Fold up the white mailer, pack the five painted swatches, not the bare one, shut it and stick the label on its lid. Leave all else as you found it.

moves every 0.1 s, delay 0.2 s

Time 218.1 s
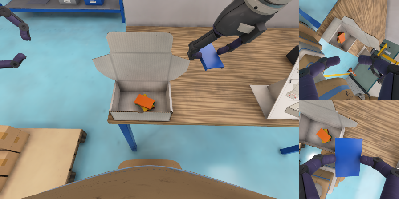C557 R538556317491594533597500525043t500468631i500528631e597483276 L428552318567569527543434562032t500525630i500476630e363522250 E500557

B498514499
B499509499
B499505500
hold
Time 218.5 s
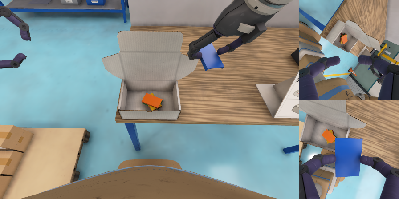C557 R538556317491594533597500525043t500468631i500528631e596483276 L428552318567569527543434562032t500525630i500476630e362522250 E500557

hold
hold
hold
R487513505500502500500
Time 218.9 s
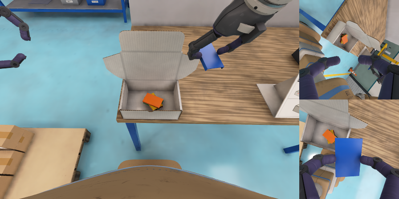C557 R538556317491594533597500525043t500468631i500528631e595483276 L427552318567569527543434562032t500525630i500476630e361522250 E500557

R473528512500504500500
R467534515500505500500
R469534514501505500500
R471536511501504501500
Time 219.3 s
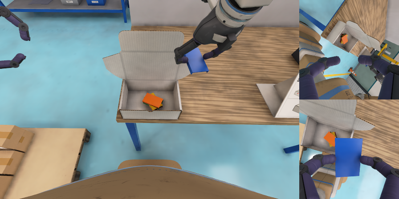C558 R527568323494594533598499520043t500468631i500528631e584486284 L427552318567569527543434562032t500525630i500476630e361522249 E500557

R473537508
R476541504501501501500
R478544501
R479544500
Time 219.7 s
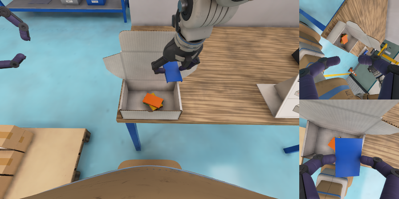C557 R515586326495594533599500517043t500468631i500528631e569496293 L428552317567569527543434562032t500525630i500476630e361522249 E500557

R479544500e470529511
R483545503
R488546506
R493547506
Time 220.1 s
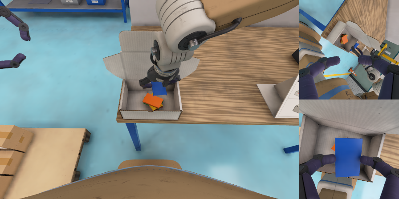C557 R508603327495594533599500517043t500468631i500528631e557509298 L428552317567569527543434562032t500525630i500476630e362522249 E500557

R497545504
R500533501e496532506
R501519499e500522504
R502507498e501511502
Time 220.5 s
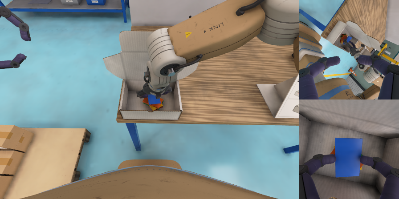C558 R505623329495594533599500517043t500468631i500528631e553523301 L428552317567569527543434562032t500525630i500476630e362522249 E500557

hold
hold
hold
Rt500502500i500496499 L513513500494496501500t500494500i500504501
R502496499t500501500i500500501 L524526502489492502500
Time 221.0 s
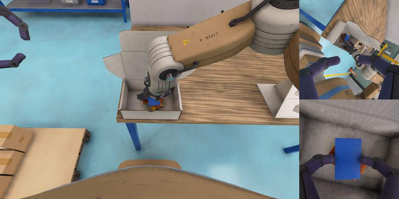C557 R505623329494594534599500517044t500467631i500528630e553526302 L428552317567569527543434562032t500525630i500476630e362522249 E500557

R503477498498502500500t500498503i500502500 L528531503487490502500t500495500i500505500
R504457496497505500500t500496506i500504501 L529532502486489502500t500497500i500505500
R506451494495508500500i500508506 L528532501486489502500i500505500
R509457493493510502500t500499501 L527532501486490502500t500498500i500505500
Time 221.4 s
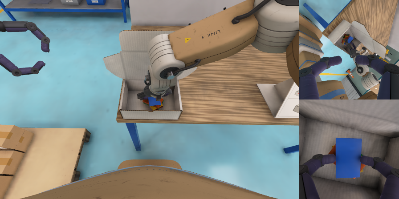C558 R506617328495594532599500515046t500466633i500529630e555519301 L437563319562575523536446576022t500519630i500480631e364521257 E500557

R511468495492513504500t500500499 L528532502487490502500t500497500i500505500
R513478498493515506500t500500499 L529532503487489502500t500497500i500505500e520497532
R513483498493516508500 L528533503486489502500t500496500i500505500
R514484498494515508500 L527532502487490502500t500496500i500505500
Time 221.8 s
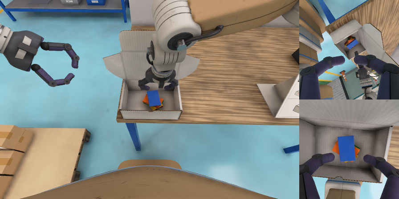C558 R509602327495597524600505498056t500464635i500536636e562512300 L448578320557581516525465590013t500516630i500486631e371520271 E500557

R513484498494515508500t500499501 L527531502487490502500t500496500i500505500
R513484498493515508500 L527531502487490502500t500496500i500505500
R513484498493515508500 L527532502487490503500t500496500i500505500
R513485498494515508500 L525529502488490502500t500496500
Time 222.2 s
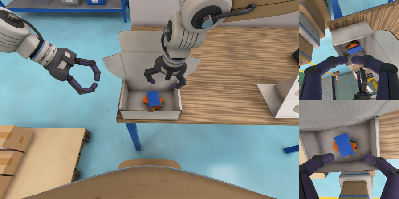C558 R515594326487598516594518471057t500463636i500536636e574511300 L461594321552585505510488599002t500511630i500492631e382523284 E500557

R513485498494515508500 L516517501493494501500t500496500
R513484497494515508500 Lt500499499i500503498
R513484497494515508500 L501499498t500498498i500505497
R512485497494515508500
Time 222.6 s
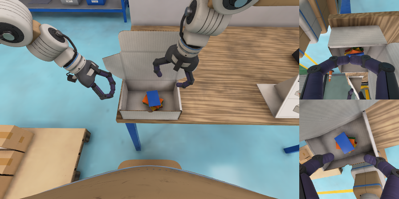C558 R520588325478597512582525449057t500463636i500536636e585510298 L468603322550587499501500600000t500508631i500494632e389527291 E500557

R512485498493515508500 L500499499500500500500
R513485498493515508500
R513485498494515508500
R512486498495514508500
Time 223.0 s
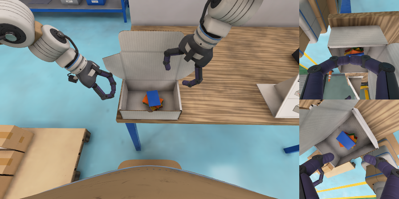C558 R524583325470595509567528431057t500463636i500536636e596512296 L467603322550586499501500600000t500508630i500495631e389527291 E500557

R508491497496508505500 Lt500499499
R503496498 Li500503498
hold
hold
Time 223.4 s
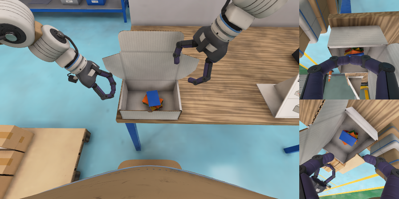C558 R528578324462592508553529420057t500463636i500536636e602513293 L467603322550587499501500600000t500508630i500495631e389527291 E500557

hold
hold
L500498499
L499498500
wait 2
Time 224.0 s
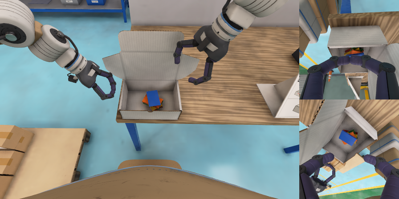C558 R528578324463592508553528420057t500463636i500536636e602513293 L467603322550586499501500600000t500508630i500495631e389527291 E500557

hold
R504489501496506503500t500505494i500495494 L511515498i500502498
R508480503492512505500 L521529498
R510477504491514506500t500504495i500496495 L517525498
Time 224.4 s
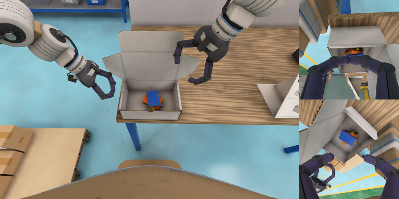C558 R529576325461592507550527418054t500464635i500535635e603512293 L469606322550586499501500600000t500508630i500495631e391528292 E500557

R510476504491513506500i500496498 L506515498t500499499
R509476504491513506500i500495500 L500510498e503503502
R508476504491513506500t500502500i500495500e506492493 L499508498e502503502
R509476504490513506500t500503500i500495500e505488491 L499508498t500495497i500509495
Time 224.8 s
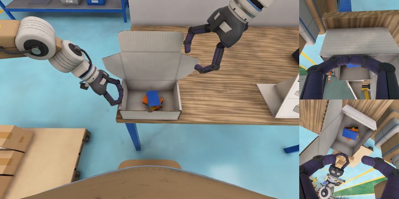C558 R532567327454589503530519406045t500468630i500529630e606511290 L473614322550586499501500600000t500508629i500495630e394533295 E500557

R509478504491513506500t500503500i500495500e504492493 Lt500490494i500516490
R509477505491513506500t500506500i500495500e505495494 Lt500488493i500519488
R506478505491512506500t500506500i500495500e501492495 Lt500488494i500518489
R493483508492509503500i500495500e488489502 Lt500489495
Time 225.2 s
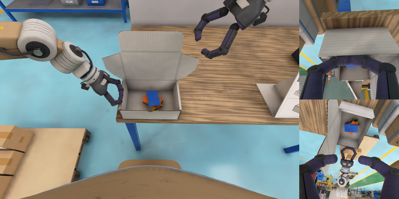C557 R536557329447585501509507401035t500472630i500523630e609507287 L473614323550586500501499600000t500507627i500496627e394533296 E500557

R476489513495506500500t500503500i500495500e471488511 Lt500488495i500519490
R463495517497503497500t500503500i500495500
R455499518498501496500t500503500i500495500 Li500519489
R451500519498500496500t500504500i500495500
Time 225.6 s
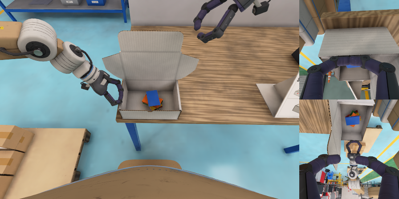C557 R528552335446584499499498400024t500477630i500517630e598502290 L473614323550586500501499600000t500507628i500496628e394533296 E500557

R452500519498500496500t500504500i500495500
R452501519498500495500t500504500i500495500
R455500518499500496500t500504500i500495500
R471498511501500498500t500504500i500495500
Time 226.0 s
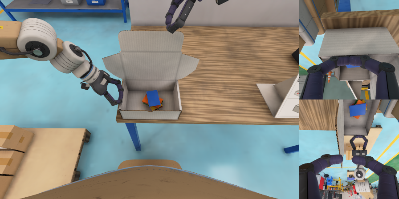C557 R506553345452588494499493400012t500482630i500511631e566499295 L473614323550586500501500600000t500506628i500496628e394533295 E500557

Rt500505500i500495500
R501499499t500505500i500495500
Rt500505500
Rt500505500
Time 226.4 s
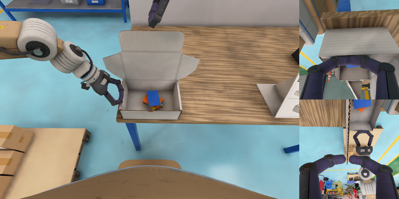C557 R501553347453588495499493400002t500487631i500506631e553501293 L473614323550586500501500600000t500506628i500496628e394533296 E500557

Rt500505500
Rt500505500
R501500497t500502498i500497498
Ri500495497
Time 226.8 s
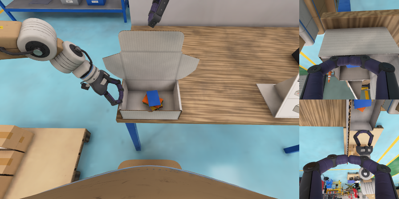C557 R501552347453588495499494400000t500492631i500506631e553501293 L473614323551586500501499600000t500506628i500496628e394533295 E500557

R501499498t500502497
Rt500502498
hold
R500504498
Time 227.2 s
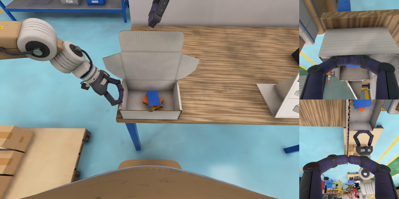C557 R501553347453588495499494400000t500492630i500505631e553501293 L473614323551586500501500600000t500506628i500496628e394533295 E500557

R500511498t500502499i500497498
R501514499
R502512499
R501511491501500500500t500501499
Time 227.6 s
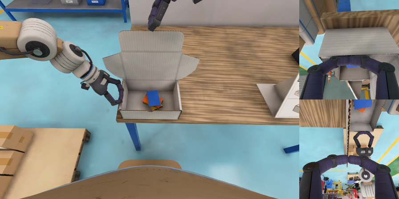C557 R501557347453588495499494400000t500492630i500504630e555503295 L473614323551586500501500600000t500506628i500496628e394533296 E500557

R501507478504500499500e541498505
R501506469507500499500t500507496i500490496
R502507468508500500500t500512493i500484492
R502510468509500500500t500514491i500481489
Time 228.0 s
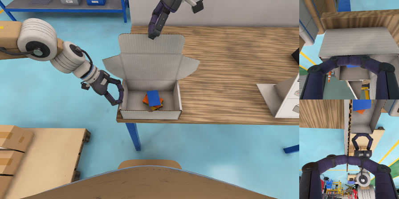C557 R501559338454589502499502400000t500490630i500503628e569502297 L473614323551586500501499600000t500507628i500496628e394533296 E500557

R501513470511500500500t500515491
R501518473511500500500
R502525479509500500500
R502533489510500499500
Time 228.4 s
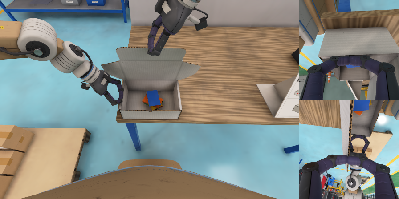C557 R500562328453587515499517401000t500491630i500503628e583505298 L473614323551586500501499600000t500507628i500496628e394533296 E500557

R502536499513500499500t500513492i500482490
R501532503516500500500t500509494i500485492
R501531504518500500500t500507496i500489494
R500530506517500500500
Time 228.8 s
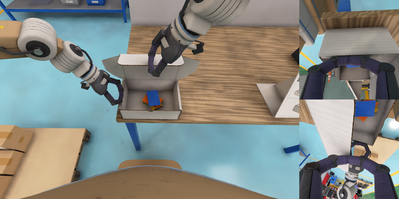C557 R501576326454583532499536407000t500492630i500503629e586512299 L473614323550586500501500600000t500506628i500496628e394533296 E500557

R500530509516500500500t500508495
R500515505508500500500i500488493 L498502498
R501489495495500500500t500509494i500487492 L497492498
R500468490486500500500 L487482501501500496500
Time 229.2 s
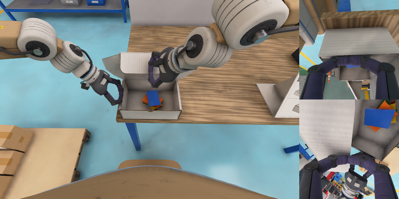C558 R501585329454576547499552415000t500492630i500503629e584519302 L473613323550587499501500600000t500506629i500496629e394533295 E500557

R500460489482500500500t500510494i500486491 L470473506502500489500t500488492
R506459495482500500500t500510493i500485490 L457472510503500484500i500519486
R516458504483500500500t500511493 L453472512503501482500
R529467506485499502500t500511492i500484489 L465479509503501486500
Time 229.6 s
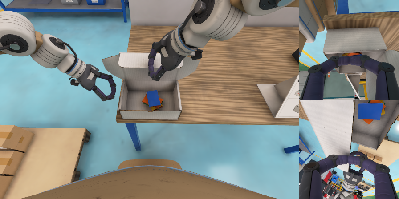C558 R502571326454584530499533406000t500492630i500503629e587510298 L462604325561579502501497600000t500506629i500496630e381532285 E500557

R540482504488499505500t500512492 L484489504
R547498500492499508500i500483488
R551509496494498510500t500513491i500482487 L502498499t500492495i500514491
R551513494495498511500 Lt500497497i500508495
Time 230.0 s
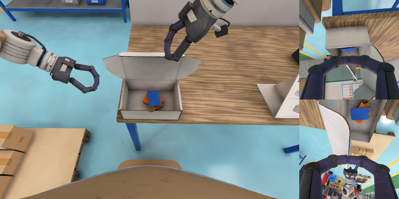C558 R517563327448584515498516401000t500492630i500503629e602511293 L453599328571571503501494600000t500506629i500496630e375533278 E500557

R550514494495499510500t500511492i500484489 L500499499t500501499i500502499
R549515494495499510500t500506495i500490493 Lt500501499i500500499
R550516494495498510500t500502497i500496497
R540512495496499508500t500499499i500500499e522514476
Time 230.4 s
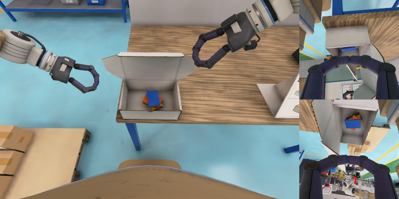C558 R538569325435575508498509400000t500492630i500503629e623524281 L453599328571571503501494600000t500509629i500496630e374533278 E500557

R520505497i500501500e510505489
Re502499499
hold
hold
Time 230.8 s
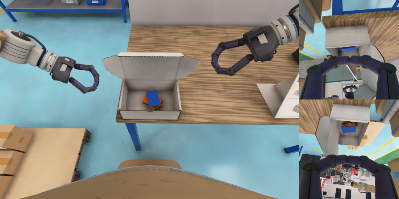C558 R548573324429571505499505400000t500490630i500504629e629528274 L453599328571571503501494600000t500509629i500495630e374533279 E500557

hold
Lt500499500
R500499499i500499500 Li500502499
hold
R499499500
Rt500502499
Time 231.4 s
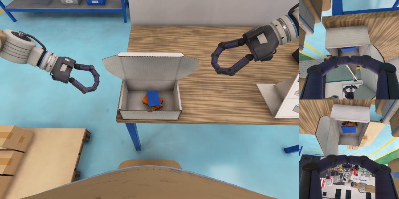C558 R548573324430571504499505400000t500490630i500504629e629527274 L453599328571571503501495600000t500509629i500495630e374533279 E500557

Ri500498500
hold
R501501501500499501500 L499498501500501499500
R504513516499495505500 L497494515498505495500
R507527533498491509500 L495490531497509491500
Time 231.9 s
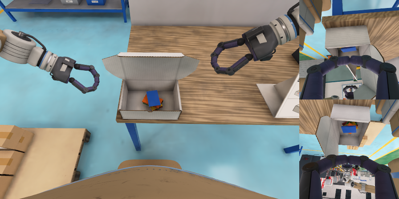C558 R548573325429571504499505400000t500491630i500504630e629528275 L452599328571570503502495600000t500509629i500495630e374533279 E500557

R508534542497489511500 L495489538497511489500
R507534541497490511500e451506544 L496488537497511489500t500498499i500503499
R497527532498491509500e443506542 L505488529498510491500
R488520525500490507500e438512536 L515489522499510493500
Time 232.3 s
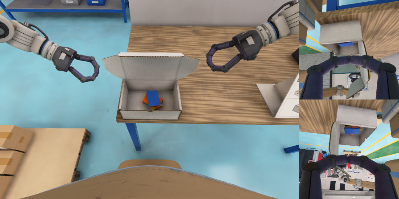C558 R551584338421560491512501401000t500490630i500504630e615531289 L451595341579560490514498599000t500509629i500495630e389533292 E500557

R488509512501494503500e458511521 L514494510500506496500
R494502502501498501500 L507496502500502499500
R498498497
Li500502499
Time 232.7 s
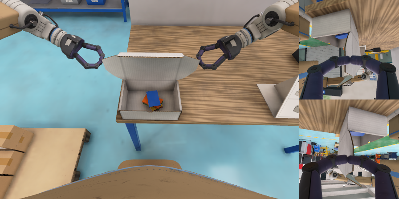C558 R548592347418554481523502403000t500490630i500504630e598534298 L455592349582553479526498597000t500509629i500495630e405534299 E500557

hold
hold
L500500497
R499499497
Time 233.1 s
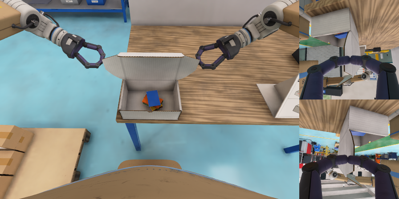C558 R547592348417553482523502403000t500490630i500504630e598534299 L455592349582553479525498597000t500509629i500495630e405535300 E500557

hold
hold
Lt500499499
hold
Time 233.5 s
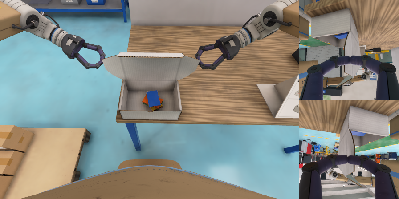C558 R547592347417553482523502403000t500490630i500504630e598534299 L455592349582553479525498597000t500509629i500495630e404535300 E500557

R498498496 L501499496
R497498494 L503498494t500499500
R496498493 L504498493501500500500
R495499492501500500500 L505499492
R494501488500501502500 L505500488500498498500
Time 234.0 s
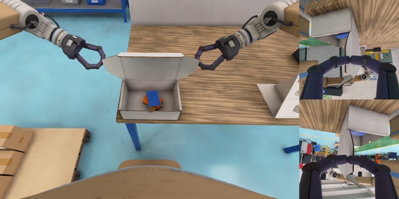C558 R546592346417553482523502403000t500490630i500504629e600534298 L456592347582554480525498597000t500509630i500495630e402534299 E500557

R493502480500504505500i500499500 L505501481500495494500
R491502475500507508500 L507502475500493491500
R491502474501509510500 L509502473500491490500i500501501
R491502476501510511500 L510503475500490489500
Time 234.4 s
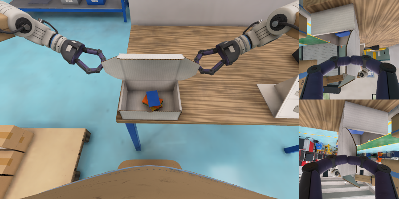C558 R544593339412546488515504401000t500491630i500504629e612540291 L458593340588546487517496598000t500509629i500496628e390538292 E500557

R490503477501510512500 L511503477501491488500
R487504479501508513500i500499500 L513503479501492488500
R484505480501506513500 L516504480501494488500t500499499e489523481
R480505481502504511500t500501499 L520505481502497489500
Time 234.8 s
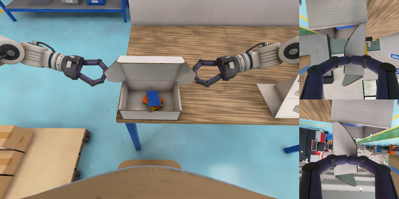C558 R538594330405531501502507400000t500491630i500504629e625554277 L464594331595531499504493600000t500509630i500496629e377551279 E500557

R476504485502501508500 L523505484502499492500
R480503490502500505500 L520503489501500495500
R489501495 L511501495
Rt500505497i500494496 L504500498501500499500
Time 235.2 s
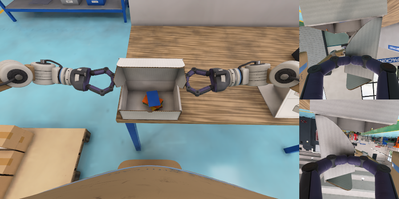C558 R530596325402522503499510400000t500490629i500504629e625562273 L471596326598521500502491600000t500509629i500496629e376558276 E500557

Rt500510494i500487491 Lt500497499i500503499
Rt500513492i500482488 Lt500493496i500508495
Lt500494497i500508496
Rt500512493 Lt500494497
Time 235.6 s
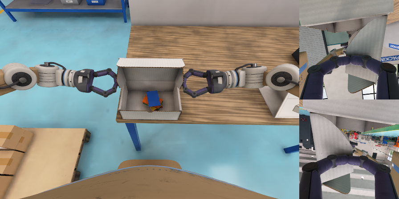C558 R529596325402521503499510400000t500492628i500503628e625563272 L472596326598521501501490600000t500509629i500496629e377559276 E500557

R503498500499500500500t500510494i500485490 L497498500
R516493505498501498500t500502499i500495497 L484492507498500502500t500502501i500499501
R531486511497501497500t500485504i500515504 L471486515497501504500t500516504i500482505
R539484517498501498500t500477506i500526506 L464484520498501503500t500525505i500470506
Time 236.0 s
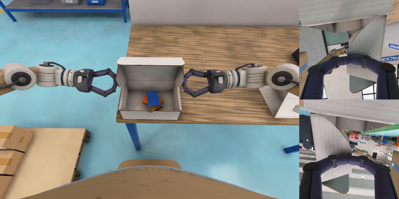C558 R532595326403522503498508400000t500492629i500503629e626561272 L470595327598522500502492600000t500508629i500496629e376557276 E500557

R537485520501500499500t500477505i500526506 L465484522500500501500t500523504i500470505
R520486519508500500500t500484502i500522503 L480485520508500499500t500514502i500481502
R504486517515500500500 L496486517515501499500i500492500
R496487514518499500500 L505487514518501499500
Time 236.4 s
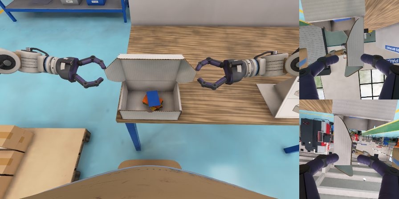C558 R546589334403524505498511401045t500468635i500529635e627555273 L456589337597524501502489599051t500534635i500467635e376551278 E500557

R496487514519499501500 L505487515519500498500
R495487515519500501500 L505487515519500498500
R495488514519500501500 L505487514519500498500
R496487515519500501500 L505487514519500498500
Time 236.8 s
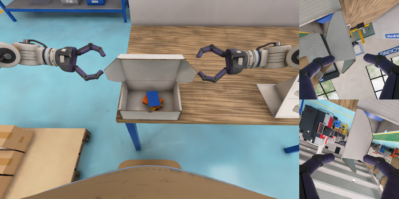C558 R544584341403521510499538407054t500464635i500535635e626554276 L458584344598521505503462593055t500536635i500465635e378550281 E500557

R496487514518500501500 L505488513518500499500
R497491508511501500500 L503492508511500499500
hold
hold
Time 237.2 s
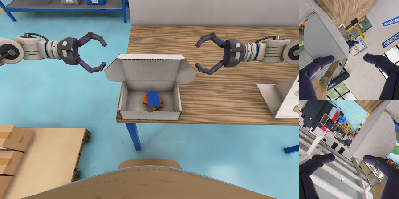C558 R543580347403517514498559419055t500464634i500535635e624553278 L460580349598517509502441581055t500536635i500464635e380550283 E500557

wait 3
R500499499 L500498499
R501499499
L500498499
hold
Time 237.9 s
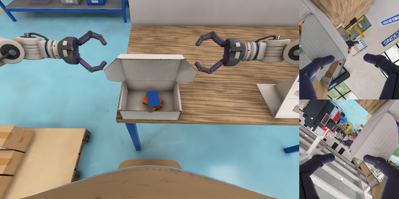C558 R543580347403517515498559419055t500464634i500535635e624554278 L460580349598517510502442581055t500536635i500464635e380550283 E500557

hold
R496497493507499500500 L504497493507500500500
R492495488514499500500 L508496487514499500500
R491495485517500500500 L509495484517499500500
